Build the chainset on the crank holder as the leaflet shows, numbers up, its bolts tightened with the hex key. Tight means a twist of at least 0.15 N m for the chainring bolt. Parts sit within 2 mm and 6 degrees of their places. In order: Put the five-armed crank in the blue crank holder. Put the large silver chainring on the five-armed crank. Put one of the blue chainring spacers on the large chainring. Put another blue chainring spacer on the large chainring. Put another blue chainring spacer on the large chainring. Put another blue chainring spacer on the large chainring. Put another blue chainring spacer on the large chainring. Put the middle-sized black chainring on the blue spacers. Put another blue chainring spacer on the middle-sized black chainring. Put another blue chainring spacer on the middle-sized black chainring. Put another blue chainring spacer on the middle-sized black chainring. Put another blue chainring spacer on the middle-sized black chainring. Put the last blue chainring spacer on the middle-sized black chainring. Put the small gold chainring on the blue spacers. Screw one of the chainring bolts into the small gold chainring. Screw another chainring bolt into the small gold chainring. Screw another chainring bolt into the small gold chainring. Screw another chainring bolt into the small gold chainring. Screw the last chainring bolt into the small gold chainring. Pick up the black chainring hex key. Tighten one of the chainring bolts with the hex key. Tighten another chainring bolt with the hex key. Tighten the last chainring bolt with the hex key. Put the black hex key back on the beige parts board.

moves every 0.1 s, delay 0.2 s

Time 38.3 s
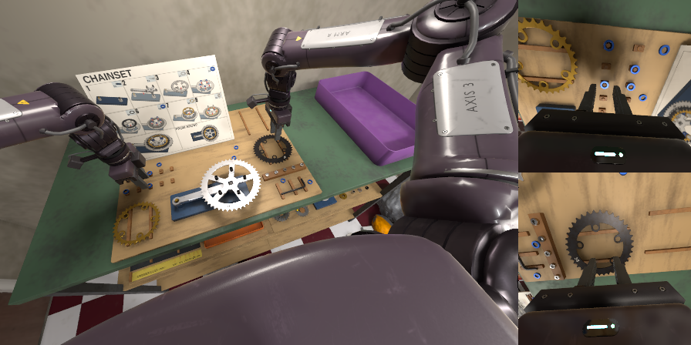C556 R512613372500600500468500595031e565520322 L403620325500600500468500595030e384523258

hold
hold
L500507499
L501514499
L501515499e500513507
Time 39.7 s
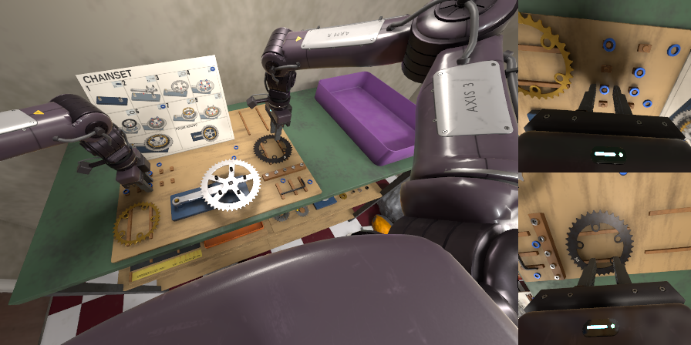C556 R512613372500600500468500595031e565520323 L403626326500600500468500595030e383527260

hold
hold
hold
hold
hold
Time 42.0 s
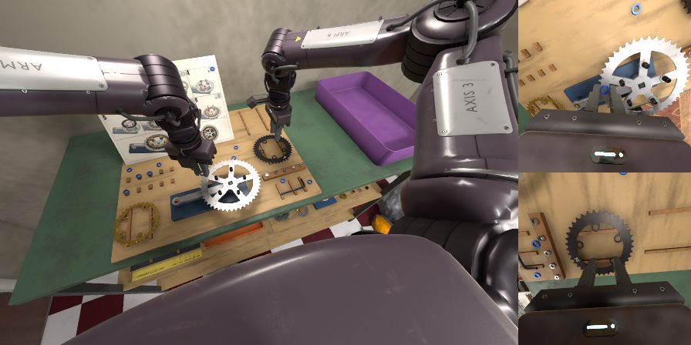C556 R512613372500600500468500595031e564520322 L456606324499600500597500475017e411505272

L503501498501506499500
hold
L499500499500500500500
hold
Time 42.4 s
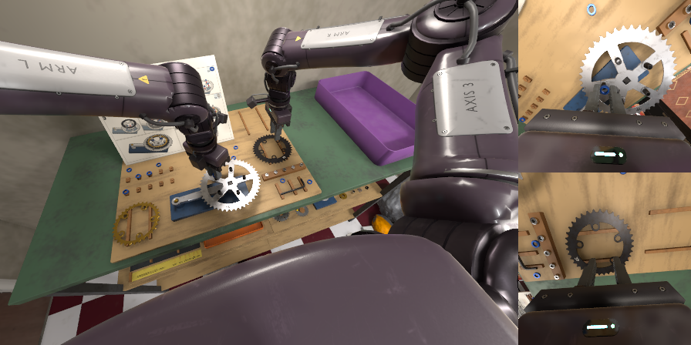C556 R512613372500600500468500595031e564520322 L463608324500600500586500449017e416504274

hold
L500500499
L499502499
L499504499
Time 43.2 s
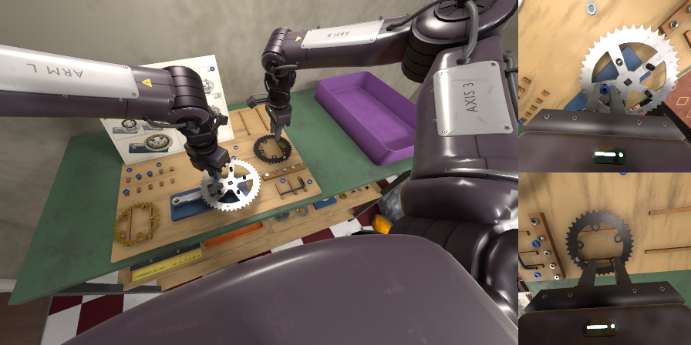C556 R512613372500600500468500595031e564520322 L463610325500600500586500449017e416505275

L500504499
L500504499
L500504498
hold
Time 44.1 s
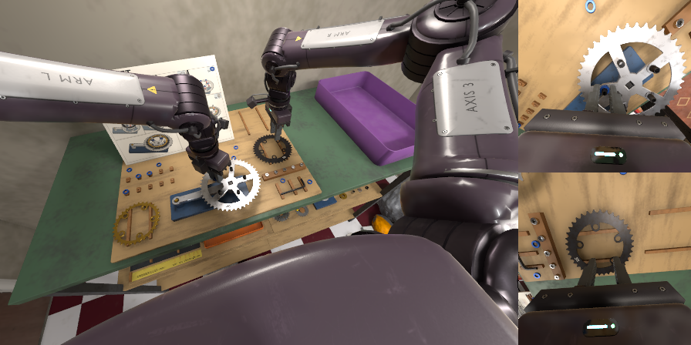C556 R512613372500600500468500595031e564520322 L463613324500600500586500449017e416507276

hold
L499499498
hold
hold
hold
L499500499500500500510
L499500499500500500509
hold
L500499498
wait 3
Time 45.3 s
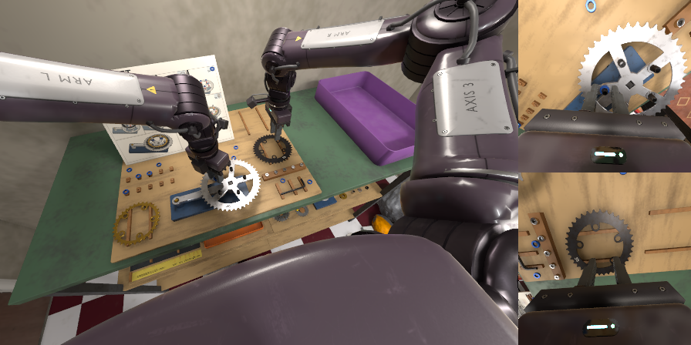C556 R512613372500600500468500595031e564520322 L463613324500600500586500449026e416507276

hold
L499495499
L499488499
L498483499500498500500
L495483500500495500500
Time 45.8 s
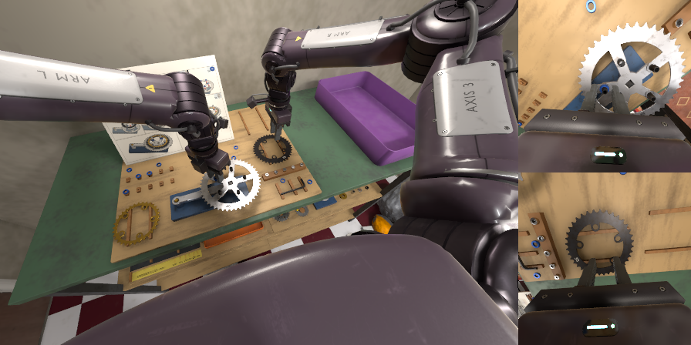C556 R512613372500600500468500595031e564520322 L463611324500600500586500449026e416506275

R497499497 L482487505500484500504
R492499496 L465494513500469500500
R479499492 L452499518500457500500
R463499486 L445500521500450500500e480514498
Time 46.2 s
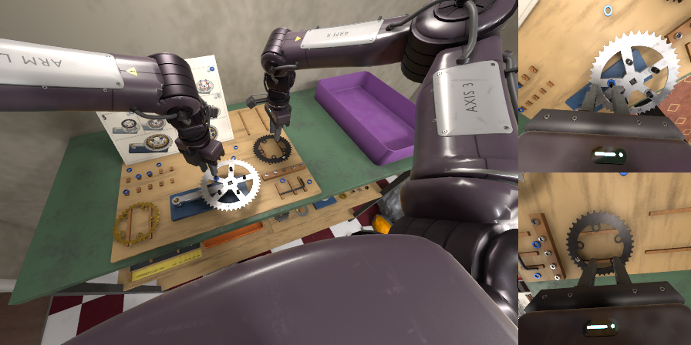C556 R511612372500600500468500595031e564520323 L457605327500600500594500466026e413504273

R451501481 L443500521500447500500e483514499
R446504479 L443500521500446500500e486516501
R446511479 L443502521500447501500e490519504
R449522480 L443506522500447501500e494522508
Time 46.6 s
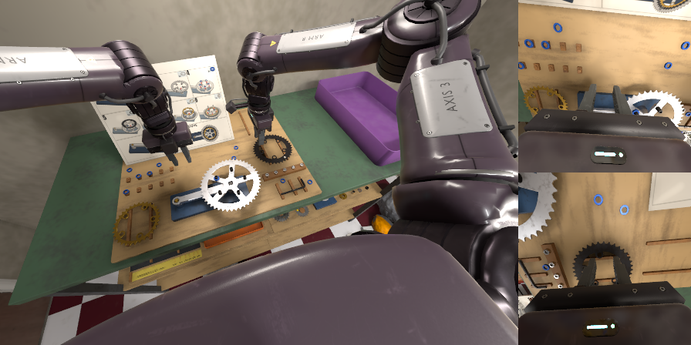C556 R491614364500600500468500595031e551521325 L430606338501600500586500551030e403512271

R460523484 L447518521500450501500e497527511
R476514490 L454534518500456501500
R490505495 L468536512501468501500
L485526506501483501500
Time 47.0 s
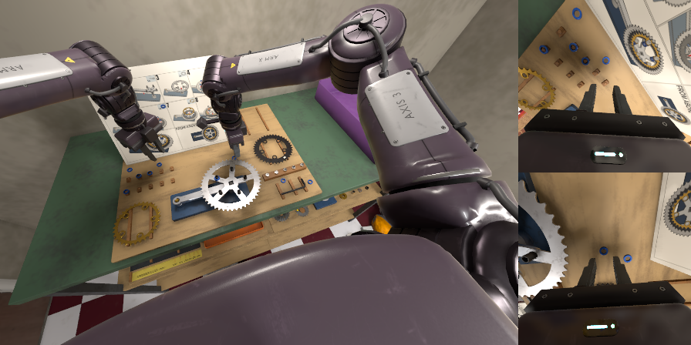C556 R474622358500600500468500595031e538526325 L409612347501600499534501594030e401519274

L496513502501494501500
L501504499
hold
R501499499500499500500
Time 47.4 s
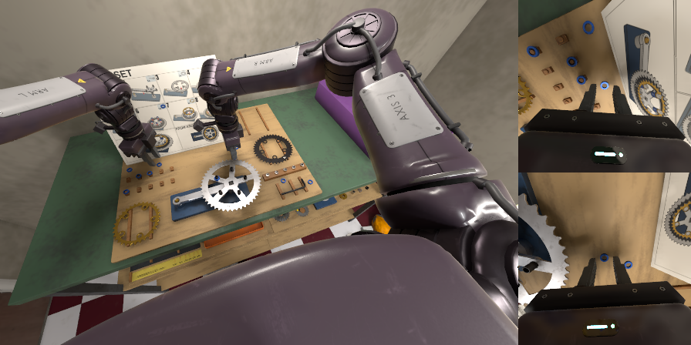C556 R473622357500600500468500595031e536527325 L402622349500600500510500599030e400529277

hold
hold
hold
hold
R502499500 L503499499
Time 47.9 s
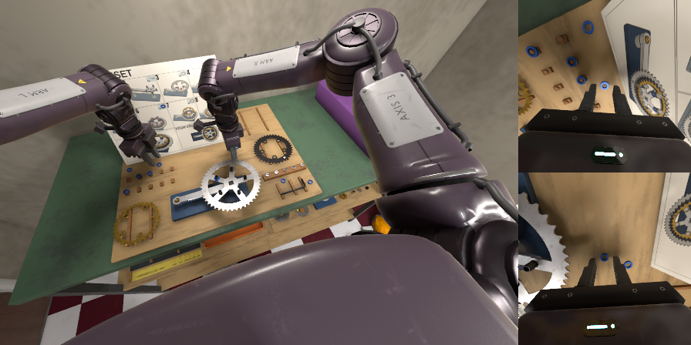C556 R473622357500600500467500594031e536527325 L402622349500600500511500599030e400529277

hold
R502500499
hold
hold
R500506498
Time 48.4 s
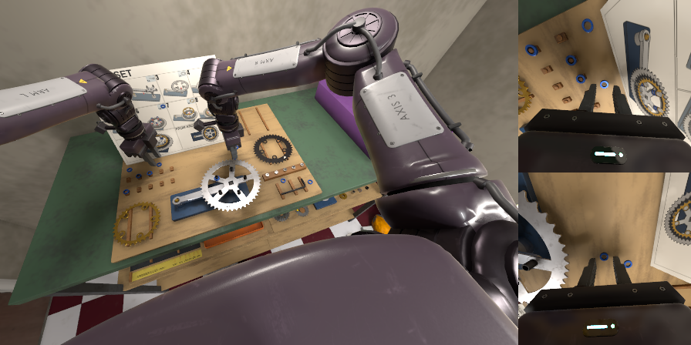C556 R473622358500600500467500594031e536527325 L402622350500600500511500599030e400529277

R500513498
R500514498
R501511499
R501505499
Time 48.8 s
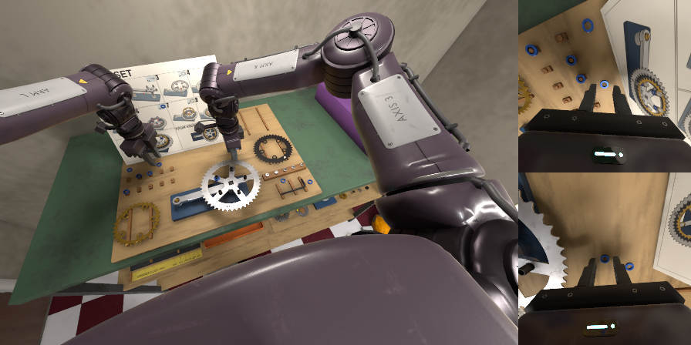C556 R473625357500600500467500594031e536528326 L403622350500600500511500599030e400529277

hold
hold
R501500499500500500470
hold
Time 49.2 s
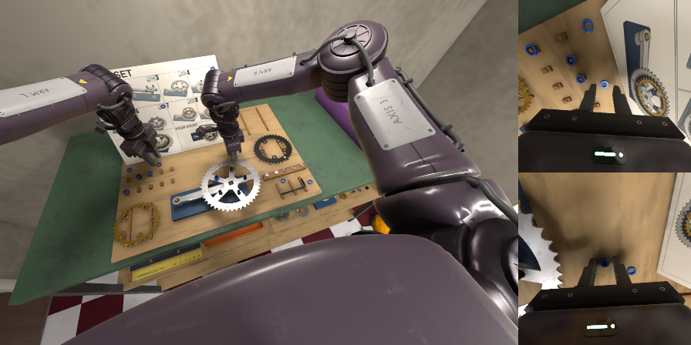C556 R473628357500600500467500594031e535530326 L403622350500600500511500599030e400529277

hold
hold
hold
hold
hold
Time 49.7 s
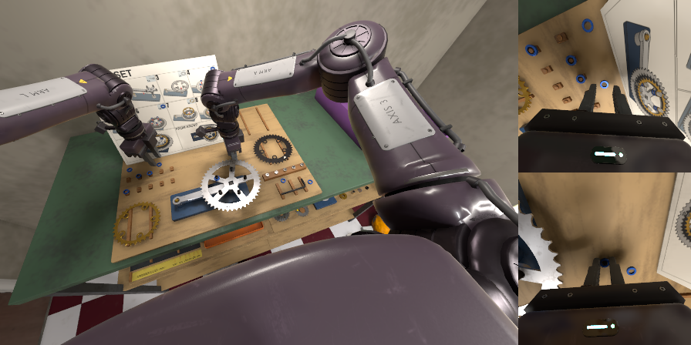C556 R473628357500600500467500594016e535530326 L402622350500600500511500599030e400529277

hold
R501493499
R501484498500499500500
R503467493500491500500
R506453487500481500500e509468492
R510455478500467500500e513464489
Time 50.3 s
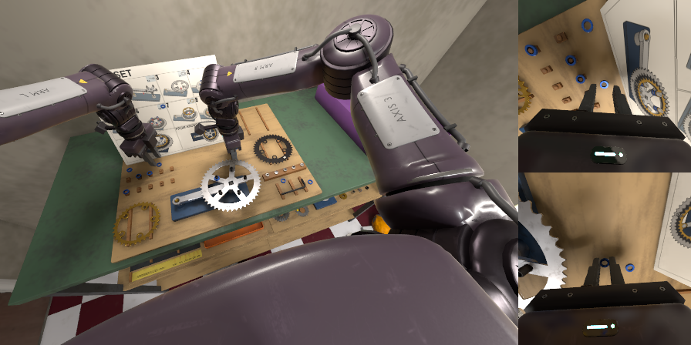C556 R473624357500600500465500594016e536528326 L403622350500600500511500599030e400529277

R513466470500454500500
R514481468500449500500
R514494468500447499500
R514500467499447499500e511484492
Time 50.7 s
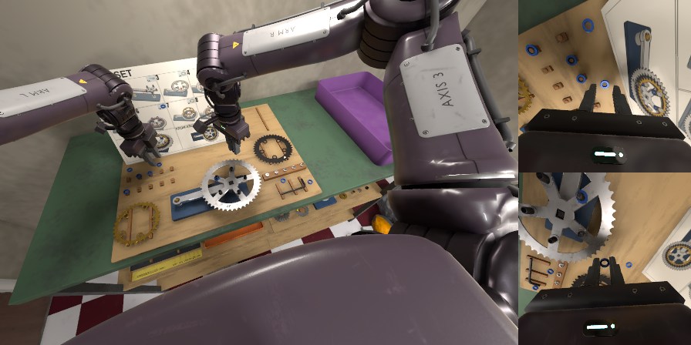C556 R477606347500600501419499559016e543514322 L402622350500600500511500599030e400529277

R514500467499447500500e511484491
R513502468500449500500e510488492
R512506471500455500500e506492494
R509505480500468500500
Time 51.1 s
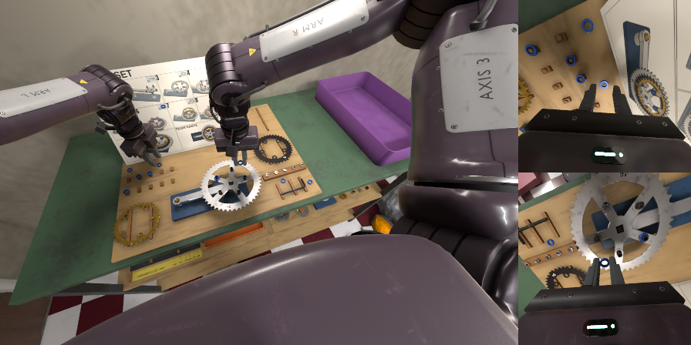C556 R483606332500600500402500482016e550506317 L402622350500600500511500599030e400529277

R505503489500483500500
R502502495499493500500
hold
hold
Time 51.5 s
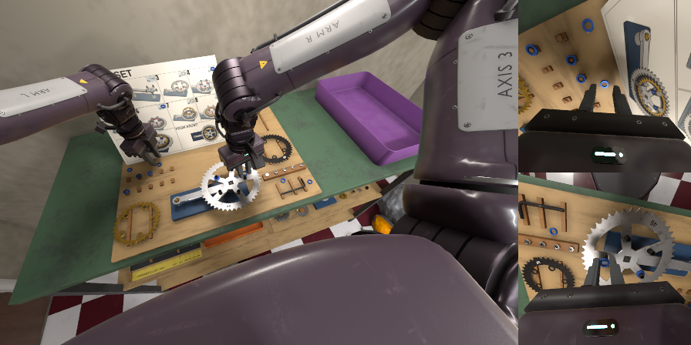C556 R486608325500600500418500443016e552503315 L402622350500600500511500599030e400529278

hold
hold
R501500498
R501502498
R500504498
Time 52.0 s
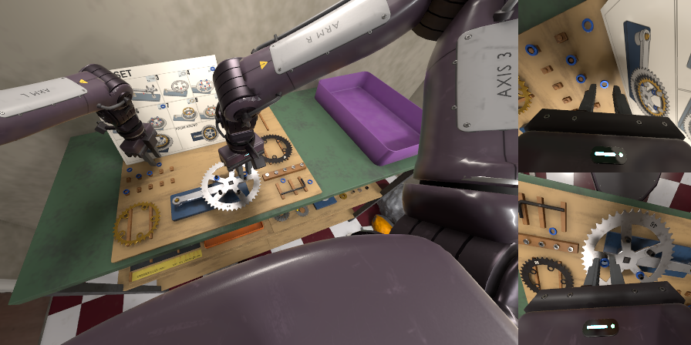C556 R486608325500600500418500443016e552503315 L402622350500600500511500599030e400529277

R500504499
R501504499
R501504499
R501504499
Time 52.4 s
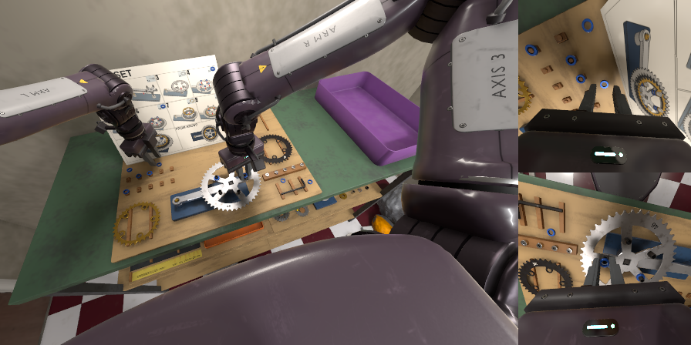C556 R486610325500600500418500443016e552504316 L402622350500600500511500599030e400529277

R501504499
R501504499
R500503499
hold
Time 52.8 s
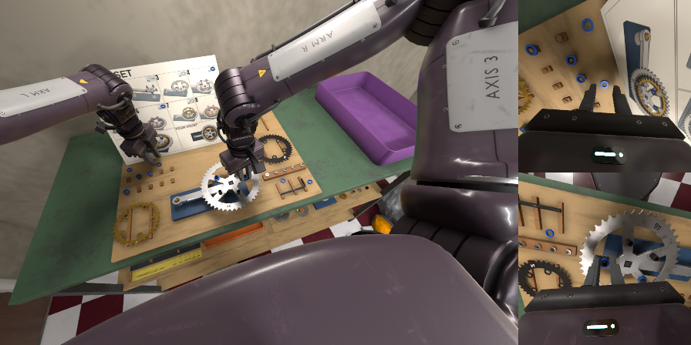C556 R486612325500600500418500443016e551505317 L402622350500600500511500599030e400529277

hold
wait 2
R501499499500500500510 L501502498500505500500
L502506498500509500500
L502508498500506500500
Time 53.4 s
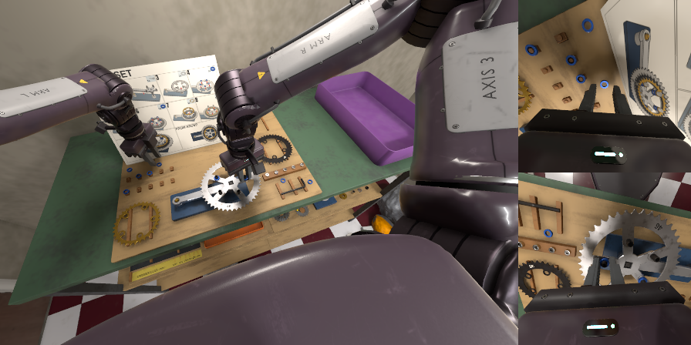C556 R486613324500600500418500443016e551505317 L402622350500600500511500599030e400529277

L501509498500502500500
R501494499 L500510499
R501488499 L500509499500500500470
R501485499 L501505499
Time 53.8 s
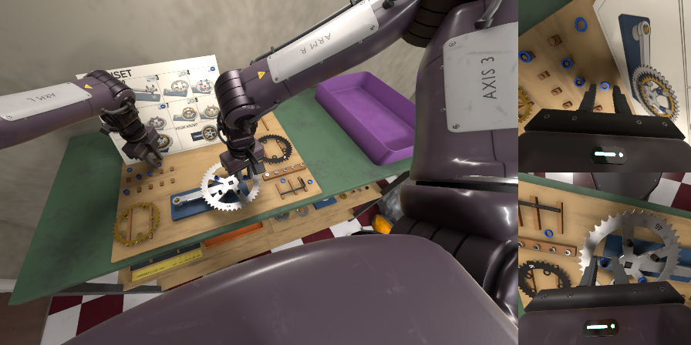C556 R486613324500600500418500443026e551505317 L403626350500600500519500598030e400531278

R501486499
R500492499 L501500498
R500498499
hold
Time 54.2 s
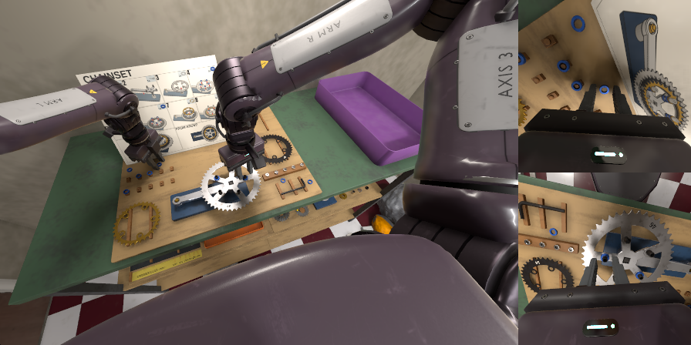C556 R486607325500600500418500443026e553503315 L403628350500600500519500598030e400532279

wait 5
R500499499
hold
hold
R504500501501500500504 L501494498
R512500503501502500500 L502485498
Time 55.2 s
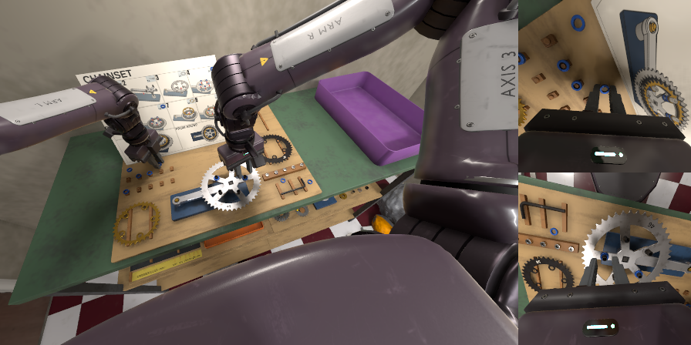C556 R486607325500600500418500443026e553503315 L403628350500600500519500598017e400532278

R527499506500504500500 L509467495500503500500
R542499510500506501500 L520453488500506500500
R552499513500508501500e552520500 L536454479500510500500e498468486
R557500515500509500500e554526498 L548464471500514500500
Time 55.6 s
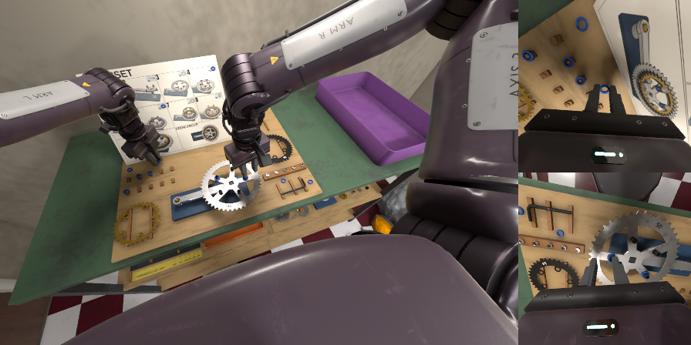C556 R492607326500600500416500445030e559503314 L405621349500600500521500598017e400528276

R559505516500509499500 L553480468499516500500
R556509515500509499500 L554493468499516500500
R551512514500508499500 L554499468499516500500
R545513513500507499500e532525488 L554500467499517499500
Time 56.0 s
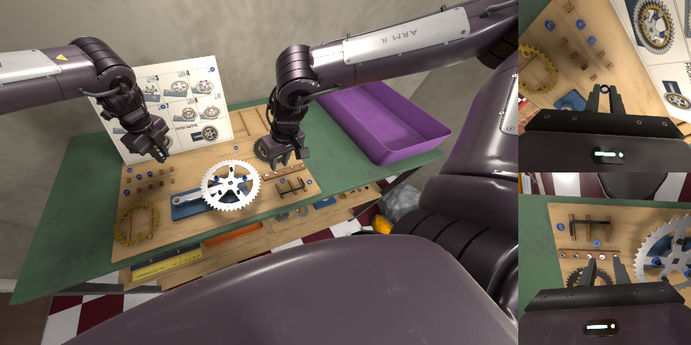C556 R515608333499600500410499457030e582512312 L423606338500600500540500592017e397516270

R531508508501505500500 L554500467500517499500
R516502503501503500500 L554500467500516499500e515495508
R505499501 L551503468500516499500
R501499500500500499500 L544507471500514500500
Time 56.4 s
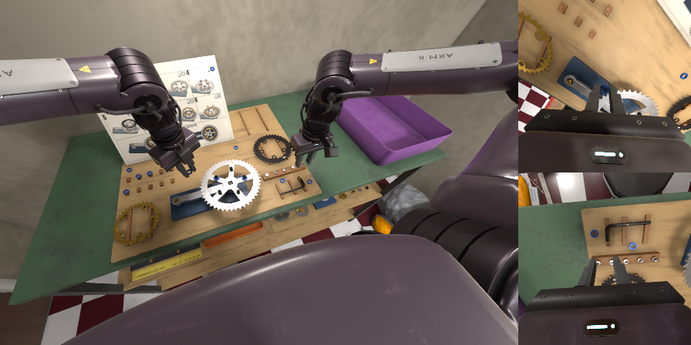C556 R535613338499600500406499467030e597521305 L447605323500600500562500578017e399514270

R499499499 L531506481500509500500
L517503490499505499500
L506501495
hold
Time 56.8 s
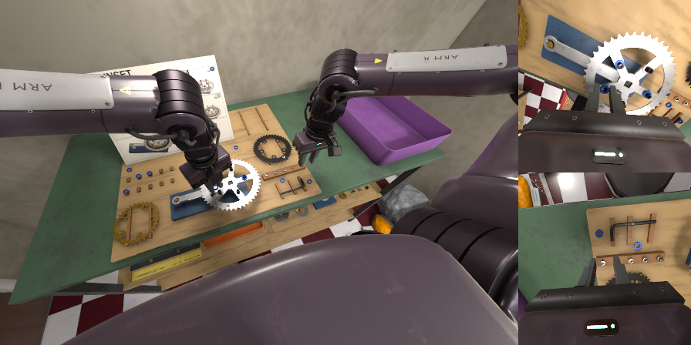C556 R536613339500600500405500467030e598522305 L466607312499600500576500564017e407513275

hold
hold
hold
hold
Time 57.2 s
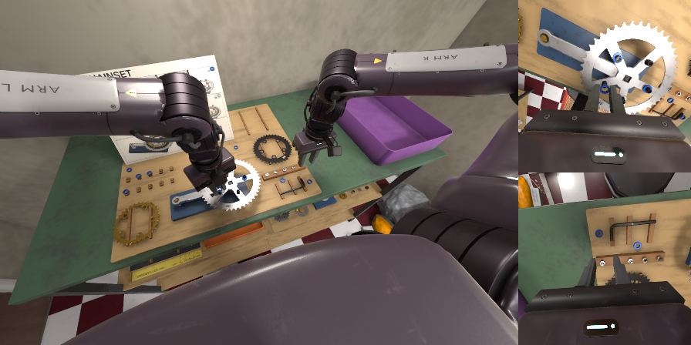C556 R536613339500600500405500467030e598522305 L468608311500600499578500563017e407513276

L499500499
L498500499
L498500499501501500500
hold
L499499498500500500500
hold
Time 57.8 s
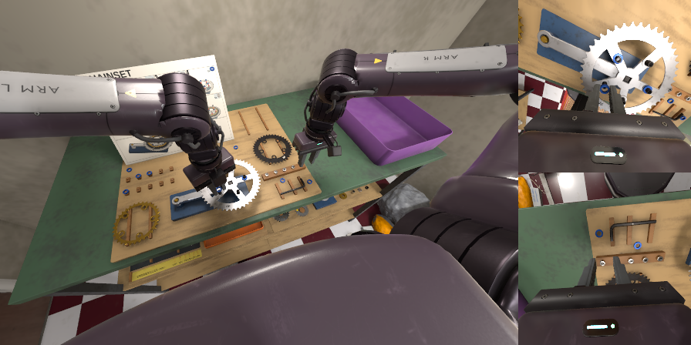C556 R536613339500600500405500467030e598522305 L468608311500600500578500563017e407513276

L500500499
L499501499
L499503499
L499504499
L500504499
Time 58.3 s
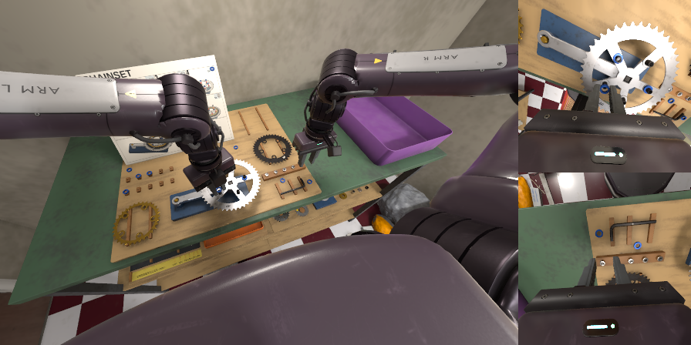C556 R536613339500600500405500467030e598522305 L468608311500600500578500563017e407513276

L500504499
L499504499
L499504498
L499504498
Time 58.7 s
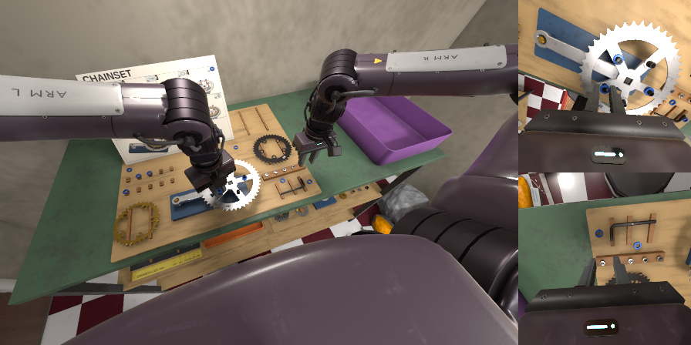C556 R536613339500600500405500467030e598522305 L468610311500600500578500563017e407514276

L499504499
L500503499
hold
hold
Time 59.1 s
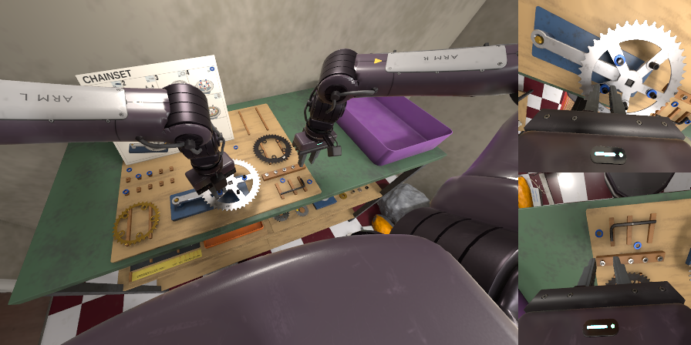C556 R536613339500600500405500467030e598522305 L467612311500600500578500563017e407516277

hold
R495499497 L499499498500500500510
R488499495
R474500490
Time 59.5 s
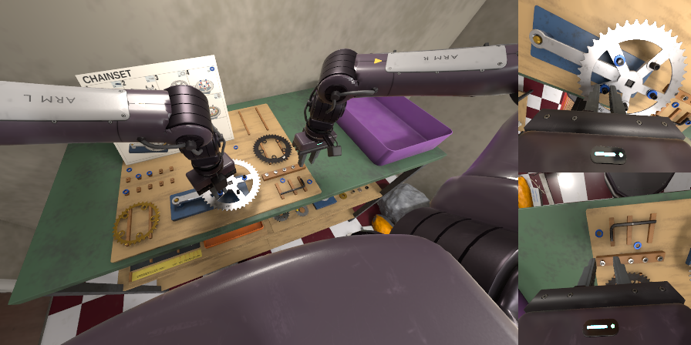C556 R536613339500600500405500468030e598522305 L468613311500600500578500563017e407516277

R463502486 L499498499
R463512486 L499492499
R469521488 L499486499
R483521493 L496488501500498500500
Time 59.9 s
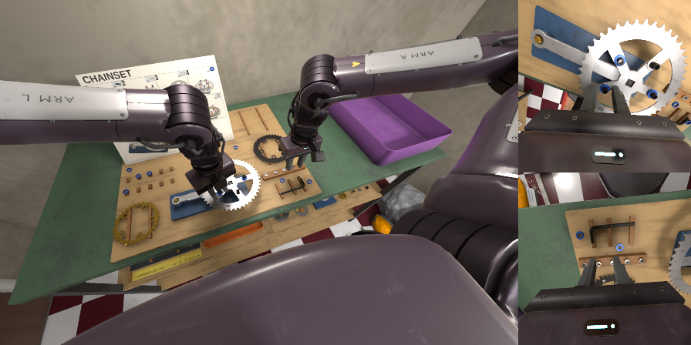C556 R524614335500600500405500467030e591519310 L467612311500600499578500563027e407516277

R494515497 L489493503500494500504
R499507499 L472497509500486500500e485499490
L455499516500478500500
L444499520501473500500
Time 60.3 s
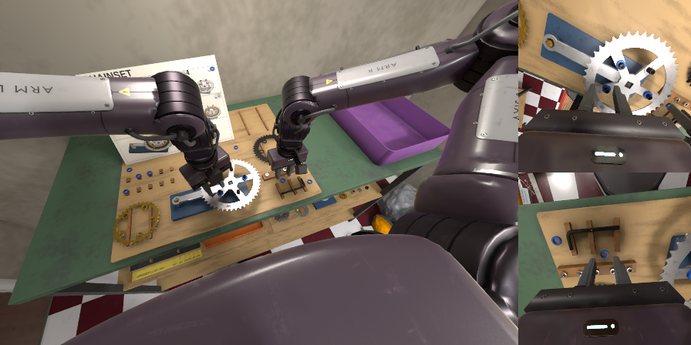C556 R517622332500600500405500467030e582521316 L464608313500600499573500568031e406514275

L439500521500470500500
L438500522500469500500
L440500522500469501500
L439501522500469501500e491506494
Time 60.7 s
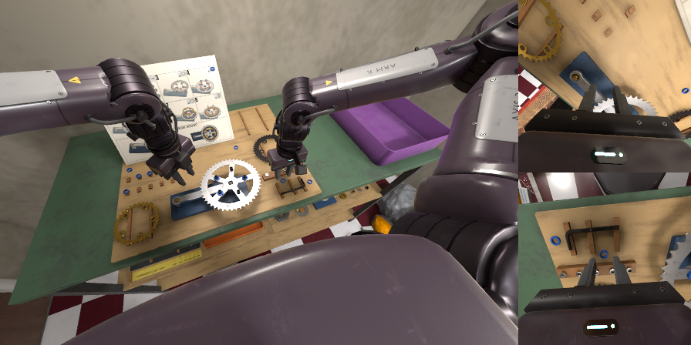C556 R517622333500600500405500467030e583521316 L439608323501600499538500593031e395516268

L440505522501470501500
L443518521501472501500
L448530519500474500500
L463526513500482500500
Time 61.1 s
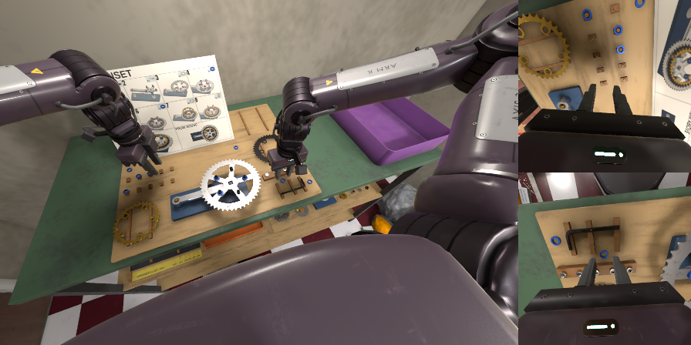C556 R518622333500600500405500467030e583521316 L412610333500600500491500600031e390520265

L481515507501490501500
R501499498 L494506502
hold
L501499499500500500500
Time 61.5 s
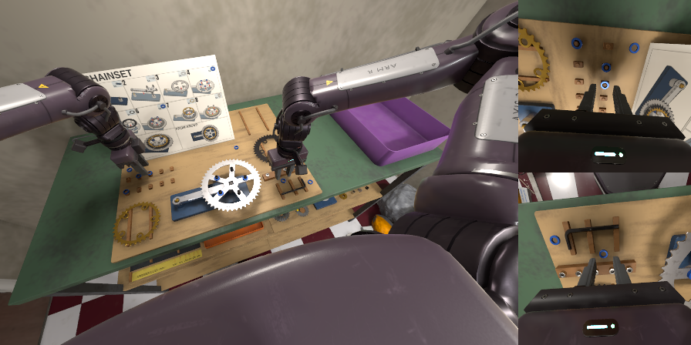C556 R518622332500600500405500467030e583521316 L398620338500600500468500595031e389527267

hold
hold
hold
hold
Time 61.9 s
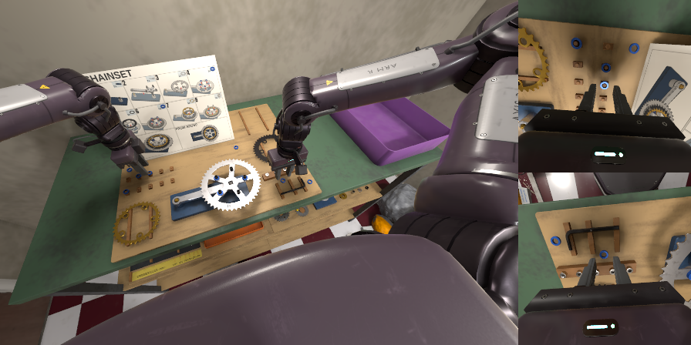C556 R518622333500600500405500467030e583521316 L398620338500600500467500595031e389528268

L501499498
L502499498
hold
hold
L500499499
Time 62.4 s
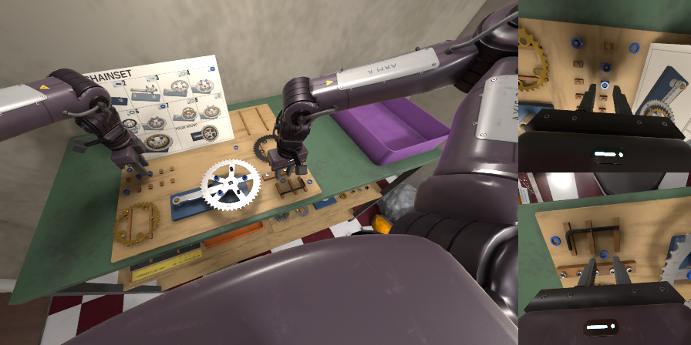C556 R518622333500600500405500467030e583521316 L398620338500600500468500595031e389528267

hold
R501501498
R501504498
R501507498
R501508498e497508504
